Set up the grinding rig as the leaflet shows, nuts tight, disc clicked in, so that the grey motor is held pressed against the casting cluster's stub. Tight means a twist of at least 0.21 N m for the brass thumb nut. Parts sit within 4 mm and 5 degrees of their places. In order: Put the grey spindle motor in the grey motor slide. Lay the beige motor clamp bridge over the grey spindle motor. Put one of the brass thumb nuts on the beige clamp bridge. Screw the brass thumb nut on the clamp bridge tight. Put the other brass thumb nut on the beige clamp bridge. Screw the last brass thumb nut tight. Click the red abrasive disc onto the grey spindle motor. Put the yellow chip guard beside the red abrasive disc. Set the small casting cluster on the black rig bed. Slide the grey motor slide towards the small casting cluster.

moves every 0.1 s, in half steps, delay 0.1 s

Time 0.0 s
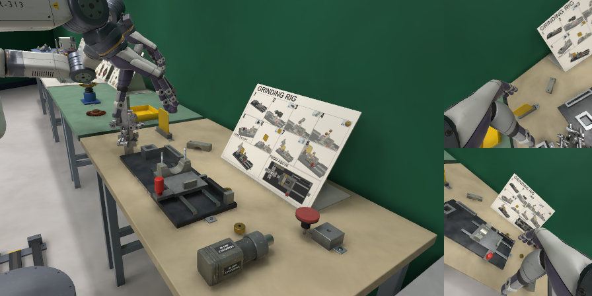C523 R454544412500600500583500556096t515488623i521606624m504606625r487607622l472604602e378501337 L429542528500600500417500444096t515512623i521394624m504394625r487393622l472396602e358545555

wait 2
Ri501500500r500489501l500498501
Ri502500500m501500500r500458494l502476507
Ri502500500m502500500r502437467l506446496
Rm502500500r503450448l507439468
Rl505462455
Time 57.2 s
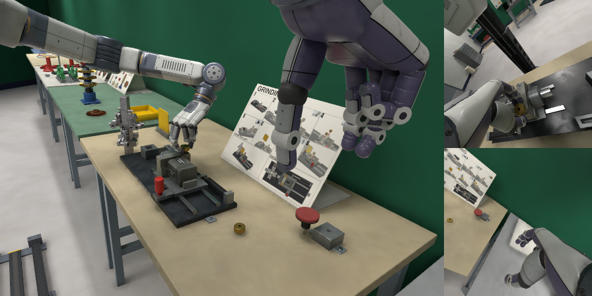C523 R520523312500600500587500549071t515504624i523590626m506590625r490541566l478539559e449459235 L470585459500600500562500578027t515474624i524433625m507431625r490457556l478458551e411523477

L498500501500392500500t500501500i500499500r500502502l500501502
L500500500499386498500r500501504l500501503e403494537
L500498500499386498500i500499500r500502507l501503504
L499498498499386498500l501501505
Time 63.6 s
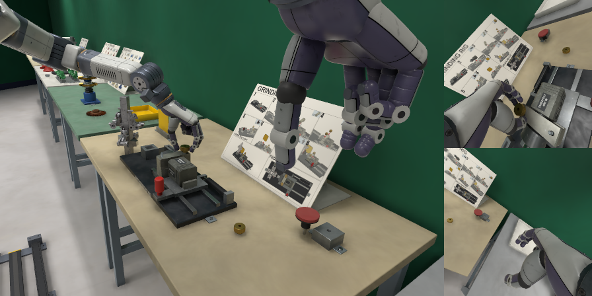C523 R519523312500600500587500549071t515504624i523590626m506590625r490541566l478539559e449459235 L470585459500600499400500490030t515476624i524431625m506430625r490461564l478460559e369524487

L501500502501390502500r500499501
L501500502501386502500
L500500500501392502500t500495500i500505500m500505500e581564453
L500500500501412502500
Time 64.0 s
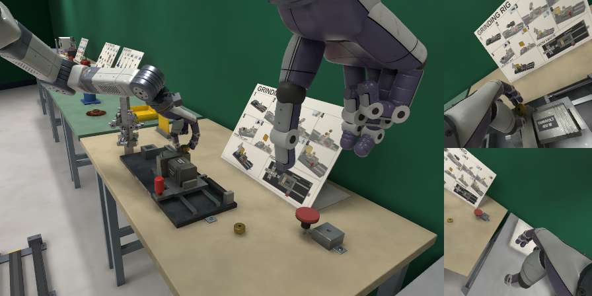C523 R519523312500600500587500549071t515504624i523590626m506590625r490541566l478539559e449459235 L470585459501600499436500423029t515475624i524431625m506431625r490460566l479461560e377540479

L500500500503446503500t500499500i500501500m500501500
L499502498503496503500t502490498i499503499m500502499r500500499l500500499
L500502500500542503500t503481494i499507497m500507496r500500497l500500497
L498502501500580503500t503473490i498512496m499511495l501500497e440444547
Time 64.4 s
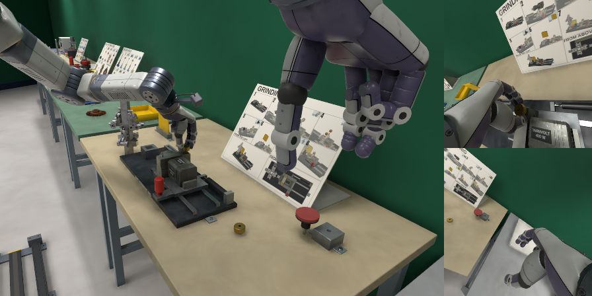C523 R520523312500600500587500549071t515504624i523590626m506590625r490541566l478539559e449459235 L470585459500600500456500410022t515472624i523435625m506434625r490460565l479461559e386546474

L498500501500604500500t502472489i498512496m499512495r500500497
L498500501500614500500t502471488i498513496m499512495r500500497l501499498
L500500503500610500500t502471488m500513495l500500498
L500500503497602500500t501473489m500512495r500500497l500500498e471422533
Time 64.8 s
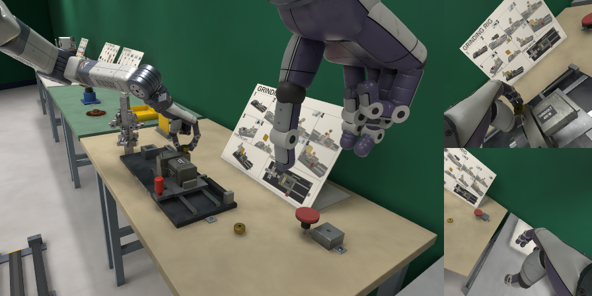C523 R519523312500600500587500549071t515504624i523590626m506590625r490541566l478539559e449459235 L470585459499600501408500462019t516470624i523436625m505435624r490460561l479460556e373533483

L501500502497590500500t501475490i499512496l500500498e494422529
L500500503499582498500t500478492i499511497m500510496r500499497l500499498
L501500504499578498500t500479493i499510497l500499498e512466511
L503500503499574498500t500480493i498509497m500509497l500499498
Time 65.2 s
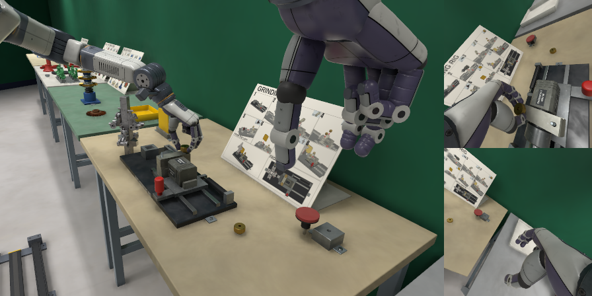C523 R519523312500600500587500549071t515504624i523590626m506590625r490541566l478539559e449459235 L470585459499600501403499523019t515470624i524436625m506435624r490460558l479460553e370519489

L503500503500576500500t500481494i498508497m500508497r499499499
L501500502500582500500t499482494l500499499
L503498500497588500500r500499499
L503498500497598500500t499480493i499510497m500509496r500499499
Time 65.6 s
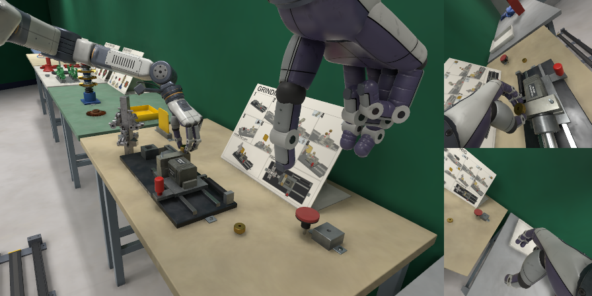C523 R519523312500600500587500549071t515504624i523590626m506590625r490541566l478539559e449459235 L470585459500600501430499571020t515470624i523435624m506435624r490459557l478459551e375519489

L503498500497606500500t500477492i499511497m500511496
L503498500498612501500t501475490i499512496r500499499
L504498499500614500500t501473490i498514496m500514495e606506469
L503498497500616500500t501474490e607488467
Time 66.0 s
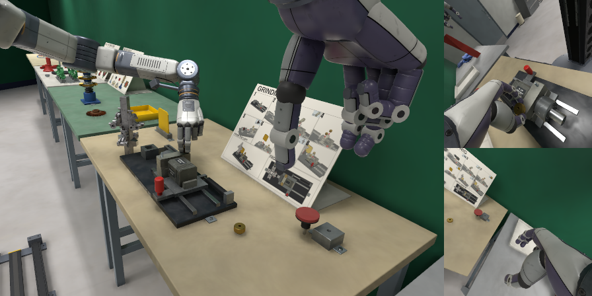C523 R519523313500600499587500549071t515504624i523590626m506590625r490541566l478539559e449459235 L470585460500600500497500600019t514470623i524436624m506434624r490458556l478458551e391525485

L503498497498616501500t501478492i498511497m500512496
L503498497498596501500t500490498i499504499m500505499
L502498496498576501500t501500500i500499500m500499500
L500498497500546500500t500502500i500497500m500497500
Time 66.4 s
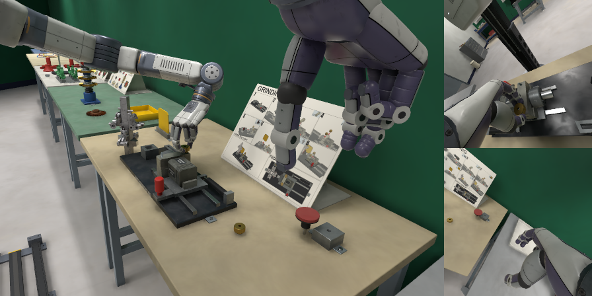C523 R519523312500600500587500549071t515504624i523590626m506590625r490541566l478539559e449459235 L470585460500600500565500576021t514471624i524436625m506434625r490457556l478458551e410523478

hold
Li500498500
Li500500499m500500499
Lm500501500
L500500500500492500500
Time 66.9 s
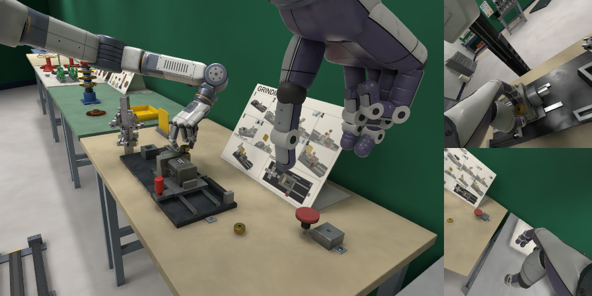C523 R519523312500600500587500549071t515504624i523590626m506590625r490541566l478539559e449459235 L470585459500600500575500567026t515474624i524433625m506432625r490457556l478458551e413523476

L500500500500470500500t499499499
L500500500500444500500i500500501
L500500500500416500500e443502529
L497500500500396500500
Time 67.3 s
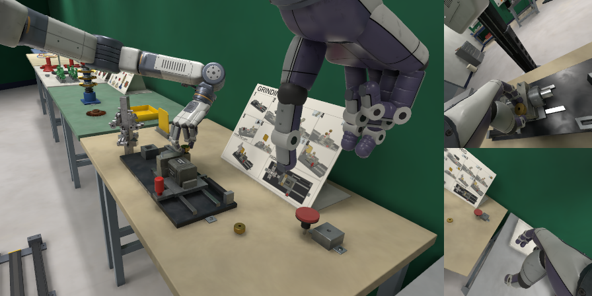C523 R520523312500600500587500549071t515504624i523590626m506590625r490541566l478539559e449459235 L471585459500600500559500581025t514473623i524433624m506433625r490457556l478458551e410524478

L498500501500386500500
L498498501499386498500t501500500e398490536
L500498500499386498500
L499500498499392498500
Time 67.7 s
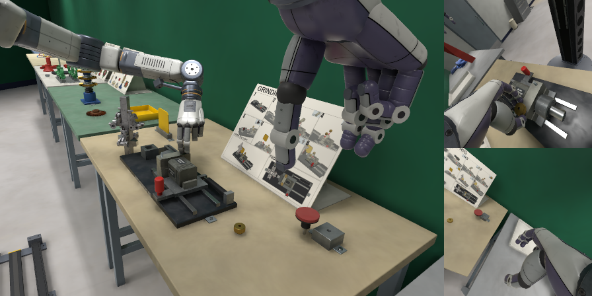C523 R519523313500600500587500549071t515504624i523590626m506590625r490541566l478539559e449459235 L470585460499600501486499599025t514473623i524433625m506433625r490457556l478458551e392523485

L499500498499400498500i500500499
L500500500500408497500
L500500500500416497500
L499500498499424498500
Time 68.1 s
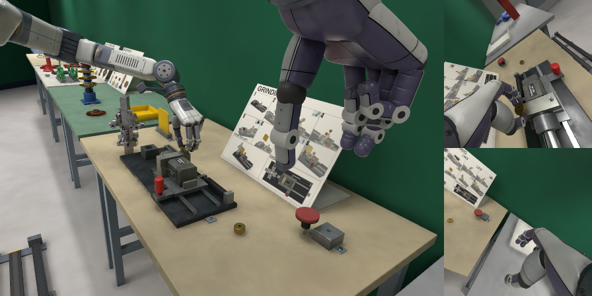C523 R519523312500600500587500549071t515504624i523590626m506590625r490541566l478539559e449459235 L470585460499600500424499565025t514473623i524433624m506433625r490457556l478458551e376519489

L500498497500426500500e476502500
L500500497500426500500e481530490
L502500499500420500500e484556482
L500500500500414500500e496570474
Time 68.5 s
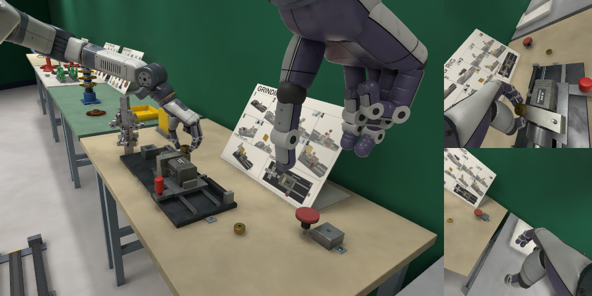C523 R519523312500600500587500549071t515504624i523590626m506590625r490541566l478539559e449459235 L470585459499600500401499517025t514473623i524433624m506433625r490457556l478458551e370519489

L501500502502404499500
L501500502503392500500
L503500500501386502500t500501501r500500501
L503500500501388502500t501503501i500501501m500503500r500502510l501503509e580572451
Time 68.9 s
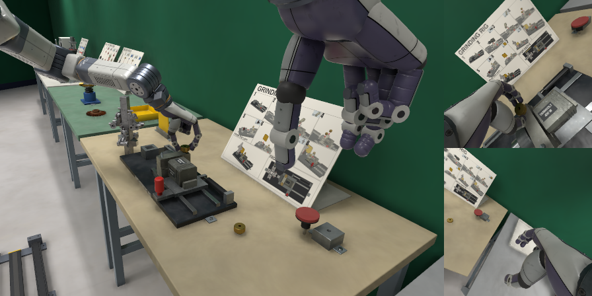C523 R519523312500600500587500549071t515504624i523590626m506590625r490541566l478539559e449459235 L470585459500600499412500452025t514473623i524433624m506433625r490457556l478458551e372533483

L500500500501406502500
L500500500503430503500i500502501e560536466
L499502498503478503500t500495499i499500500
L499502498501528502500t501482495i499506498m500507497r500500498l500499498
